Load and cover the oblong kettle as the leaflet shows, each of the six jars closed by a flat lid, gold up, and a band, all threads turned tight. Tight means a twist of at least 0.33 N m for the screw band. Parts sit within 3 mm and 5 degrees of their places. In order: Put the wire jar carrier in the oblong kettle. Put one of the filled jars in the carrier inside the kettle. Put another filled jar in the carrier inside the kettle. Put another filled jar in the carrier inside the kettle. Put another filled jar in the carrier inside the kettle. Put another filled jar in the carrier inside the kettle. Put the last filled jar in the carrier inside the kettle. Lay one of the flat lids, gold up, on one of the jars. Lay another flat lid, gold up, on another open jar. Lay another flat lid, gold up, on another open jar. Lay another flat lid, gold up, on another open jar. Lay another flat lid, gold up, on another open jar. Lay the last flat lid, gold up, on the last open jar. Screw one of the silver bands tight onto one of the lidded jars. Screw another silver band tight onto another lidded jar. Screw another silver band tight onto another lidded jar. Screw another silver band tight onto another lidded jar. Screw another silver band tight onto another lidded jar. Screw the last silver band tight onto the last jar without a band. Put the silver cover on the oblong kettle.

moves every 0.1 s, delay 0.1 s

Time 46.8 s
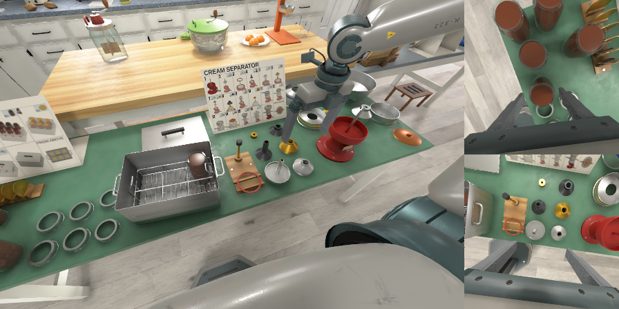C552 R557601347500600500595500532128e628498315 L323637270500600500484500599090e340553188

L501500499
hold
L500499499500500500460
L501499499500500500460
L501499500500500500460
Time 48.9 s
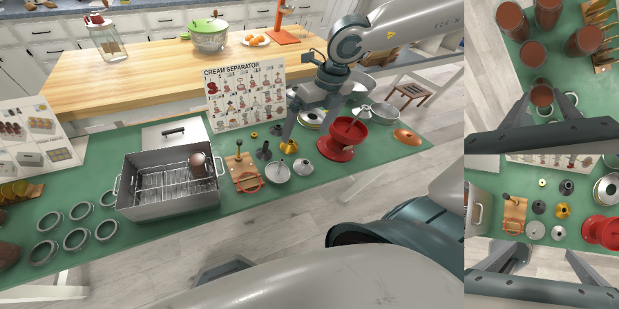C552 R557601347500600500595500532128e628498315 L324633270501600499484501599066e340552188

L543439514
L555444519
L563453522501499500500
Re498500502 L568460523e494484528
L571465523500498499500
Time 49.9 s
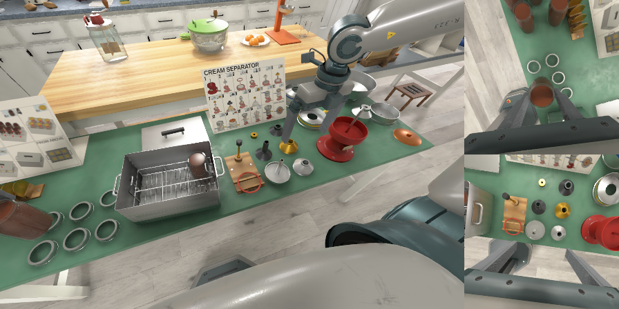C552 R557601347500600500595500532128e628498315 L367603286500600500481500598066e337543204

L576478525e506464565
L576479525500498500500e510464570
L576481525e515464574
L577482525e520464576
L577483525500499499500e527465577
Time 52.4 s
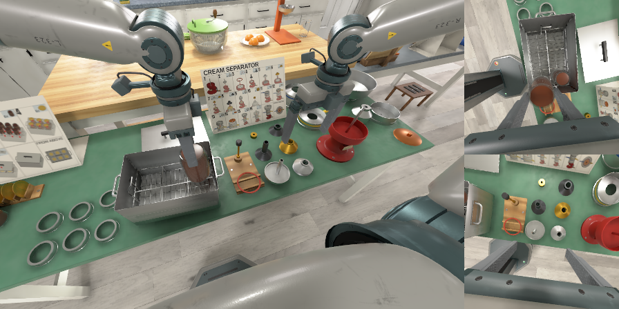C553 R557601347500600500595500532128e627498314 L473595323500600500475500597066e393508300

L497542497e500525511
L498547498e502529513
L499549498e503531514
L499551498e504534514
L499551498e504535513
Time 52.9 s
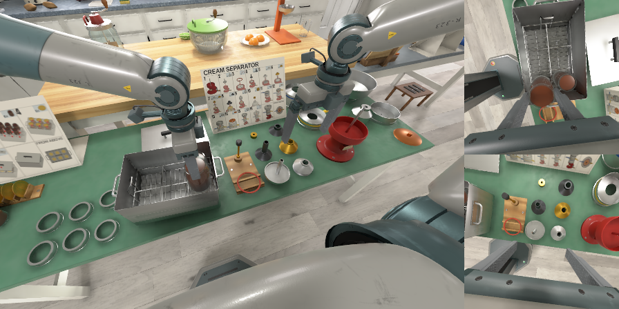C553 R557601347500600500595500532128e627498314 L472613323499600500475499597066e394517305

L499550498e504535512
L499546498e503532510
L500537498e503526508
L499528498e503521506
L500516498e503514504
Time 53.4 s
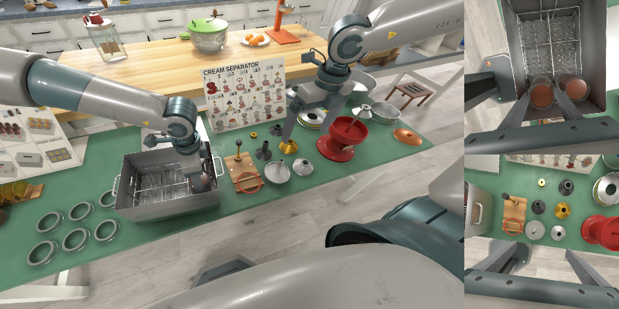C553 R557601347500600500595500532128e628498314 L472631323500600500475500597066e395530309

Le501507502
hold
hold
hold
L499500499500500499510
L499500499500500500508
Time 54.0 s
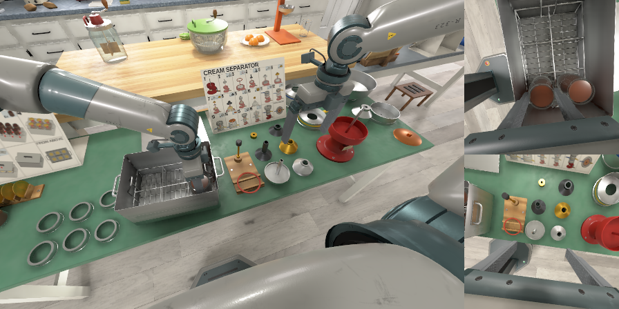C553 R557602347500600500595500532128e627498315 L472635323500600500475500597066e396533310

hold
L499500498500500500500
L499496498
L500476498
L496455498e492469489
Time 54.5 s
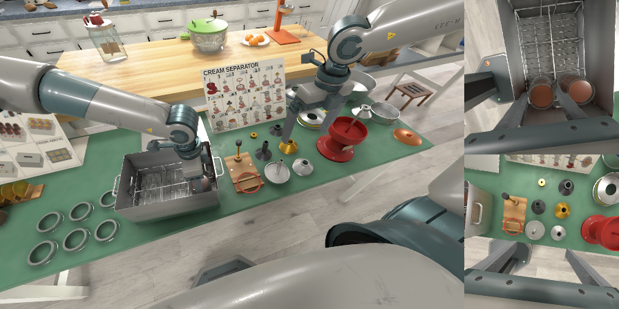C553 R557602347500600500595500532128e627498315 L472635323500600500475500597074e395534310

L476451496e475466478
L453460493e455472466
L432475489e440485456
L422485488e433493449
L418490488e433499444
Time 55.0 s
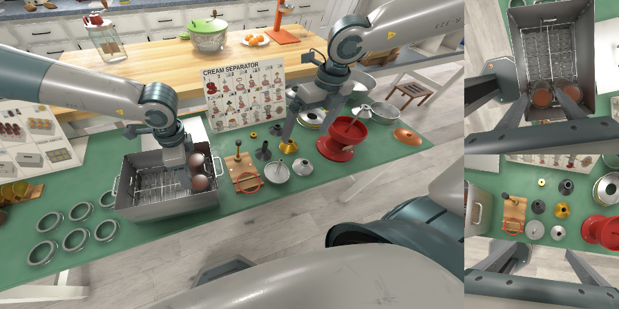C553 R557601347500600500595500532128e627498315 L462621321500600500475500597074e384523301

L418492488e437501440
L418493488e441504437
L418494487e446506435
L418495487e450508433
L417496487500500501514e455510432
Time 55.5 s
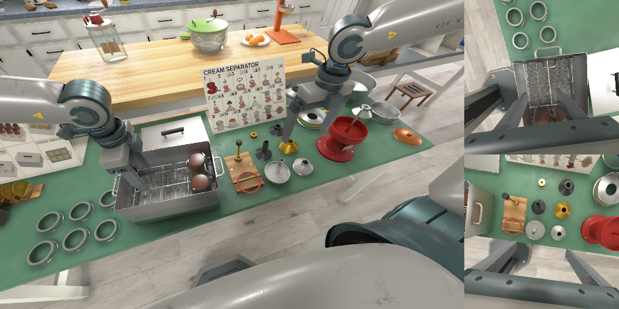C553 R557601347500600500595500532128e628498315 L431618317501600500475500597074e360523278

L417496487e460512432
L417496487500500501514e466511433
L418496488
L418497488
L418497488
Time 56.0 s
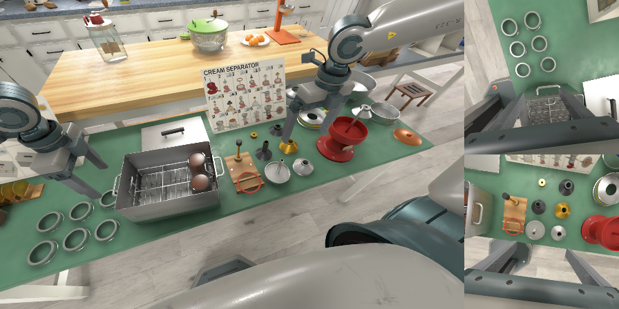C553 R557601347500600500595500532128e628498315 L400616313501600500475500597090e344528251

L418497488
L418497488e488512452
L418497488
L418497488
L418498488
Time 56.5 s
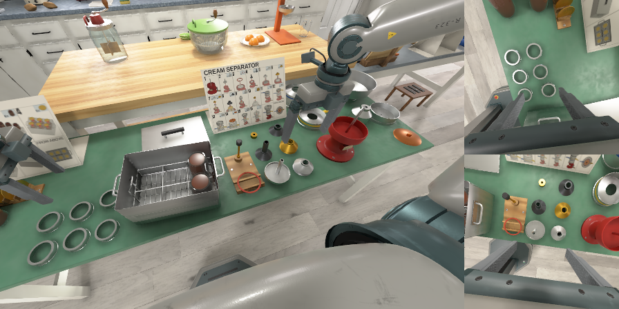C552 R557601347500600500595500532128e628498315 L368616309501600500475500597090e338534230

L418498488
L417499488e498507482
L417499488e499504488
L417499488
L418498489
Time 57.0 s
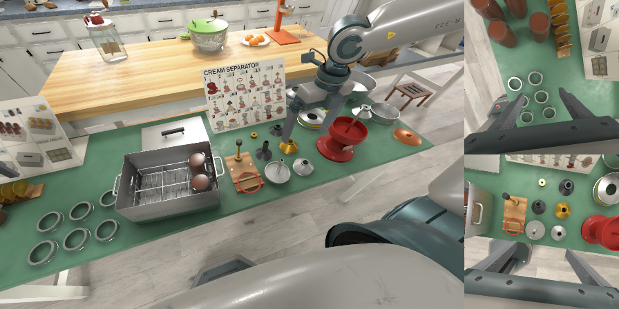C552 R557601347500600500595500532128e628498315 L337615304501600500475500597090e337538219

L418499489
L418500489
L420502489
L427508490e501503527
L439516492e502504529
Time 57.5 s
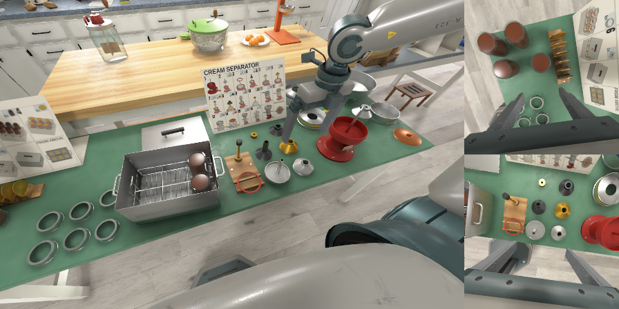C552 R557601347500600500595500532128e628498315 L305616300501600500475500597090e337539221

L458525495
L477530498
L491524500
hold
hold
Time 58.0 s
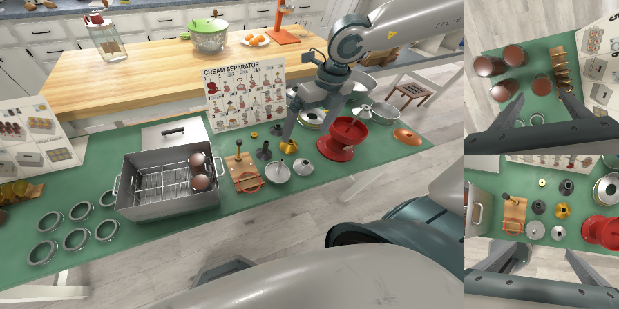C552 R557601347500600500595500532128e628498315 L289624297501600500475500597090e337542228

hold
hold
hold
hold
L500512499
L498524499
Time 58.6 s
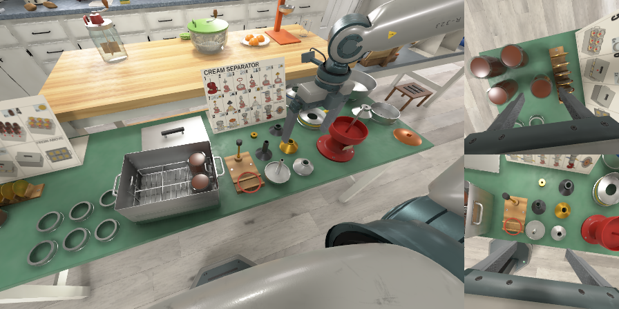C552 R557601347500600500595500532128e628498315 L289626298500600500475500597090e337543229

L498532499
L499531499
L500522499
hold
hold
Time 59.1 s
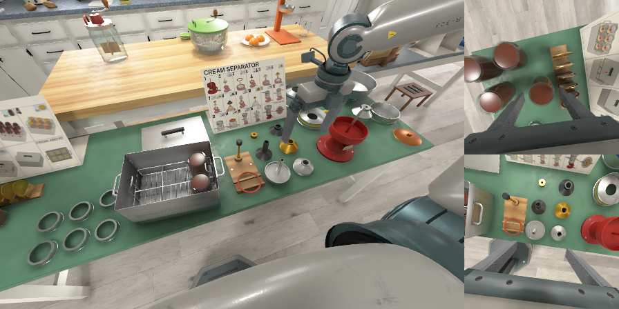C552 R557601347500600500595500532128e628498315 L288636297500600500475500597090e337547231

hold
hold
L501498500500500500460
L501498500500500500460
L501498500500500500460
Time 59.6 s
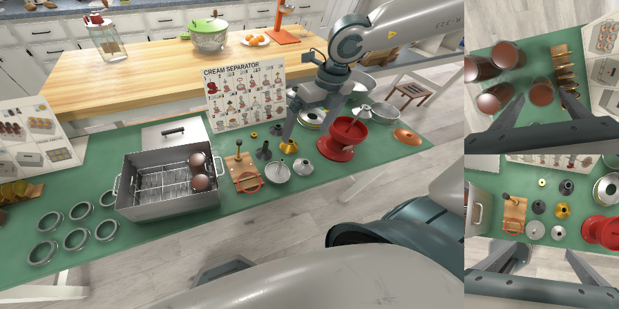C552 R557601347500600500595500532128e628498315 L288637297500600500475500597075e337547231

L501498500500500500490
L501498500500500500490
L501498500500500500490
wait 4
L501483499
L505468500
L521457505
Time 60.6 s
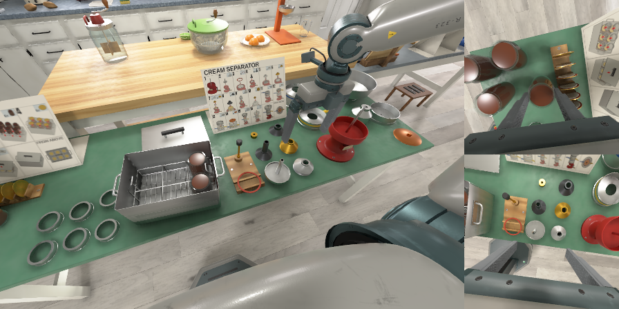C552 R557601347500600500595500532128e628498315 L288637297500600500475500597067e337547231

L542453511
L560458515e499482484
L569463517e500483487
L572468519e501484493
L573472519e501487499
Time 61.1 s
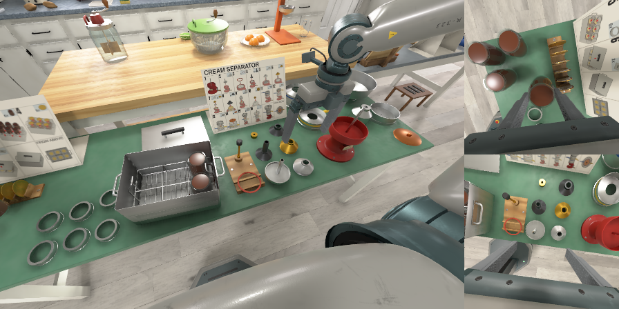C552 R557601347500600500595500532128e628498315 L302623302499600500475500597067e337541225

L574473519e502486504
L575474519e503485509
L576474519
L576474519
L576475519
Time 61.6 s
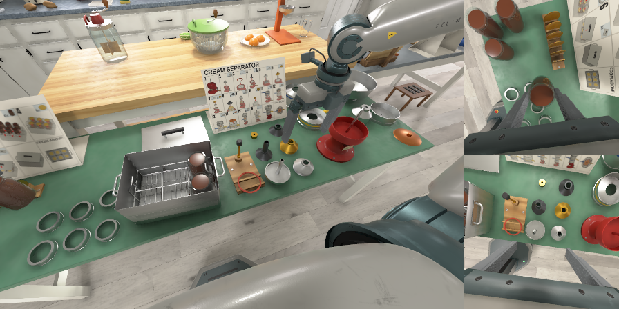C552 R557601347500600500595500532128e628498315 L330614309500600500475500597067e338536225

L576476519
L576477519e508481531
L576477520e511478537
L576477520e513477540
L576477520e516476543
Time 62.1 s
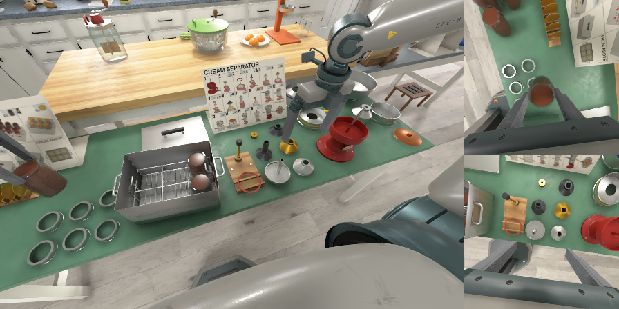C553 R557601347500600500595500532128e628498315 L358606317500600500475500597067e340530234

L576478519e518478545
L576479519e521477547
L575480519e524478549
L575481519e528477551
L575481519e532477552
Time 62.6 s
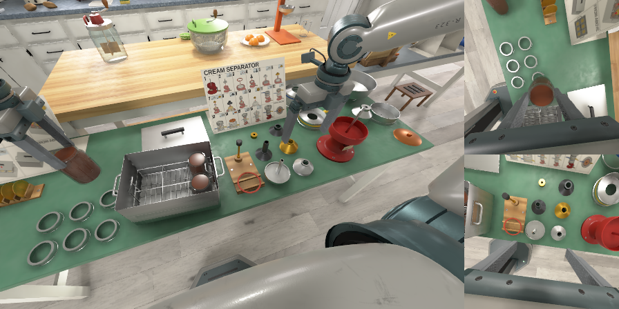C553 R557601347500600500595500532128e628498315 L386599325500600500475500597067e346521250

L576482519e535477552
L576483519e539478552
L576484519e542480552
L576486519e545483552
L576489519e548485551
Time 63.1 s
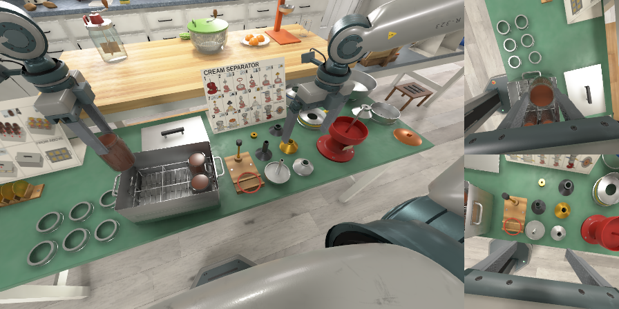C553 R557601347500600500595500532128e628498314 L414593333500600500475500597067e359512270

L574497518e550490550
L569504517e548495547
L549506512e535500534
L528504506e521501520
Le508502508
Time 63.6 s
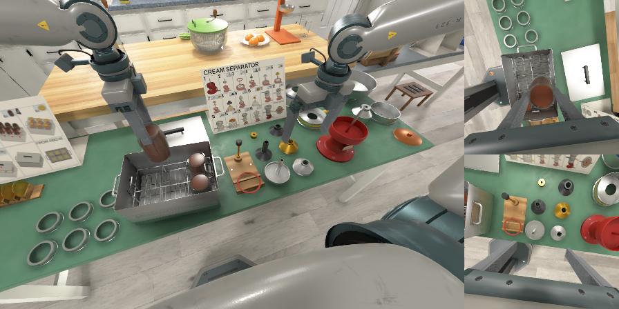C553 R557601347500600500595500532128e627498314 L441593340500600500475500597067e376508288

hold
hold
hold
hold
hold
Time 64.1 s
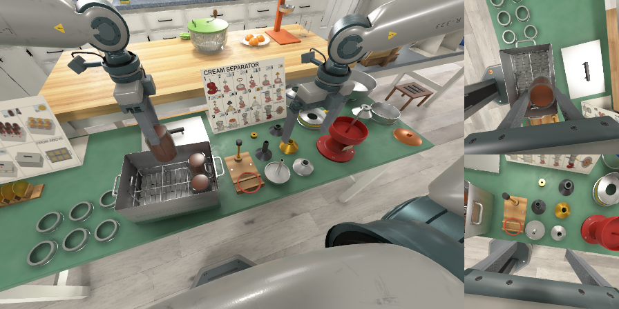C553 R557601347500600500595500532128e628498314 L444594341500600500475500597067e378508290

hold
L498497498
hold
hold
hold
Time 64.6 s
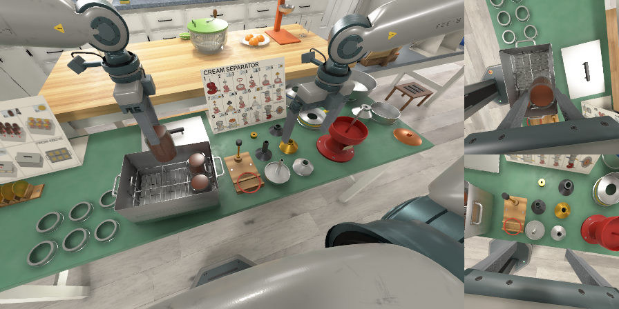C553 R557601347500600500595500532128e628498314 L444594341500600500475500597067e378509290

hold
L499508499
L499520498
L498534498
L498542498e500523511
L499547498e502525513
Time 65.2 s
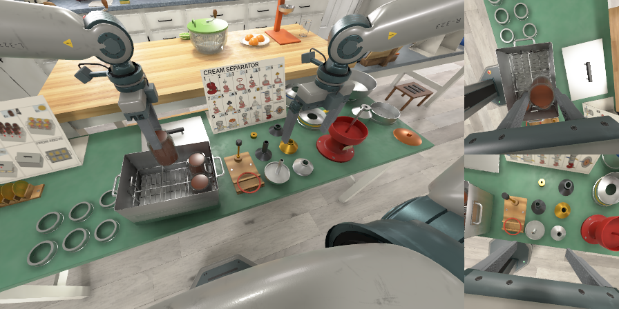C553 R557601347500600500595500532128e628498314 L444601341500600500475500597067e378511291

L499549498e502527513
L500550498e503529514
L500550498e503532514
L500549498e503531513
L500546498e502530511
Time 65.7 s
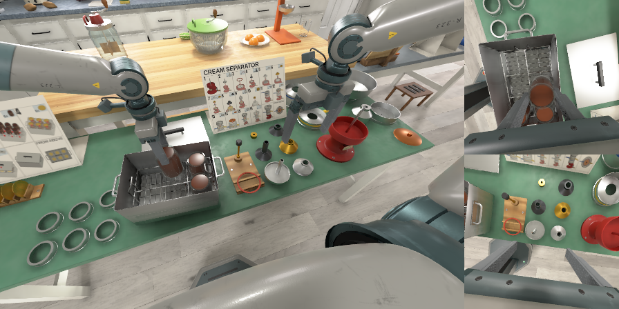C553 R557601347500600500595500532128e628498314 L444621341500600500475500597067e378522295

L499538498e504525510
L499528498e504520508
L499516498e503512505
hold
hold
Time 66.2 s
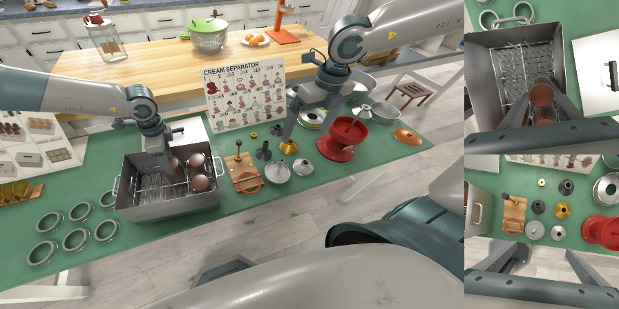C553 R557601347500600500595500532128e628498314 L444635341500600500475500597067e379531299

hold
L500497499
hold
L500499499500500500510
L500499499500500500507
hold
L499500498
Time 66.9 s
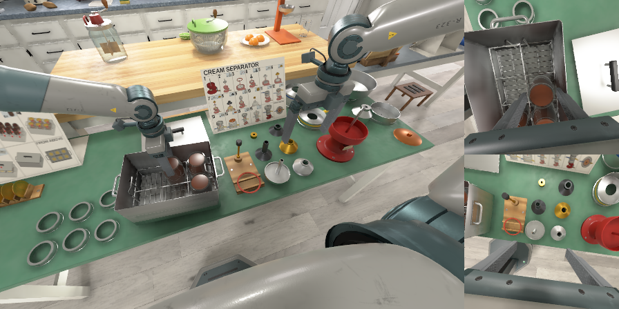C553 R557601347500600500595500532128e628498314 L444635341500600500475500597074e379531299

L499497498
L499476498
L496455497
L478450487
L456459476e463476460
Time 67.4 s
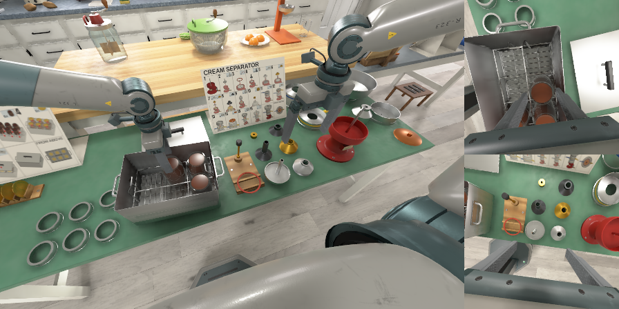C553 R557601347500600500595500532128e628498314 L443628341500600500475500597074e378528298

L437474466e450485447
L427484461e446492439
L425490459e446499434
L424492459e449504431
L425493459e453508429
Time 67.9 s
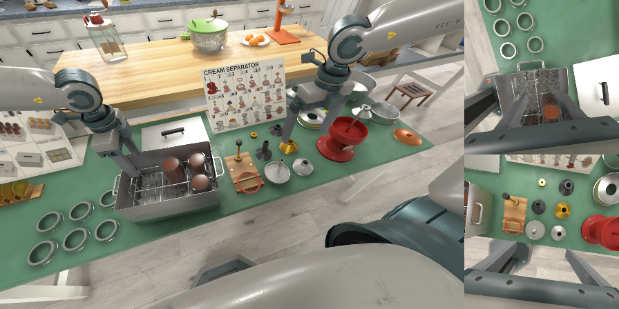C553 R557601347500600500595500532128e628498315 L420619329500600500475500597074e361522279

L424494459500500500511e457509425
L424496458
L424496458500499500505
L424496458
L424496458499500501500e478519426
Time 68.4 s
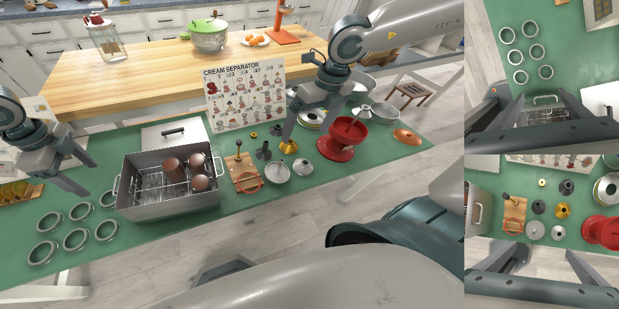C553 R557601347500600500595500532128e628499315 L391617314501600501475499597090e344526249

L424497459e482523427
L424497459e486529429
L424497459
L424497459
L424498459
